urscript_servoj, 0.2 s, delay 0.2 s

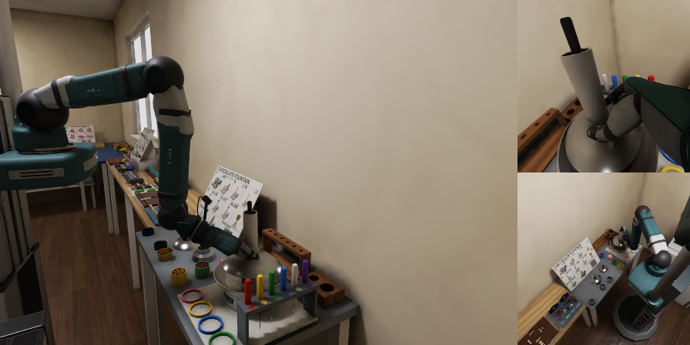R joints 25 70 116 -67 65, 559 -197 154, 75 25 -61, 31 -95 0, 32, tips 15 13 124, 15 74 125, 6 45 63. Torso joints 842. Base. Camera 325 -962 564, 31 92 -22, 95 -32 0
servoj([0.4441, 1.2230, 2.0246, -1.1699, 1.1364])
rq_move(170)
set_thumb([0.015, 0.013, 0.124])
set_index([0.015, 0.074, 0.125])
set_middle([0.006, 0.045, 0.063])
set_torso([0.842])
set_base([0.000, 0.000, 0.0000])

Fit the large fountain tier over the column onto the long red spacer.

servoj([0.4639, 1.1960, 2.0764, -1.1939, 1.1355])
rq_move(132)
set_thumb([0.015, 0.005, 0.124])
set_index([0.015, 0.088, 0.126])
set_middle([0.006, 0.043, 0.072])
set_base([0.000, 0.000, -0.0001])
